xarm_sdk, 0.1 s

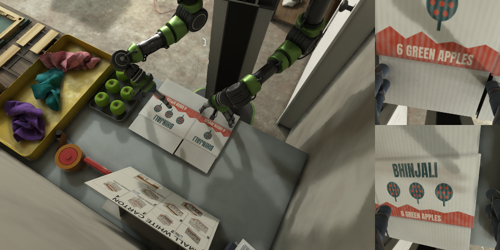R 337 -260 78, 4 26 -97, -18 -95 -26, 126, tips 0 -75 146, 12 74 147, -12 74 147. L 302 14 27, 1 3 -100, -19 -98 -3, 126, tips 0 78 144, 12 -74 147, -12 -74 147. Base. Camera 855 63 1062, -41 -14 -90, -30 95 -1
right.set_servo_cartesian([337.0, -260.1, 78.2, -164.9, 0.3, -10.9])
right.set_gripper_position(850)
right.move_thumb(0.0, -74.9, 145.6)
right.move_index(11.5, 73.7, 146.7)
right.move_middle(-11.5, 73.7, 146.7)
left.set_servo_cartesian([301.5, 14.3, 27.1, -178.4, -0.1, -10.8])
left.set_gripper_position(850)
left.move_thumb(0.0, 77.5, 144.3)
left.move_index(11.5, -74.1, 146.5)
left.move_middle(-11.5, -74.1, 146.5)
base.move(0.0, 0.0, 0.0)

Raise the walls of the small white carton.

right.set_servo_cartesian([337.2, -260.3, 78.2, -164.9, 0.3, -10.9])
right.move_thumb(0.0, -74.8, 145.6)
right.move_index(11.5, 73.6, 146.8)
right.move_middle(-11.5, 73.6, 146.8)
left.set_servo_cartesian([305.4, 26.7, 40.7, -176.8, 0.1, -10.8])
left.set_gripper_position(826)
left.move_thumb(0.0, 65.3, 149.1)
base.move(0.0, 0.1, 0.0)
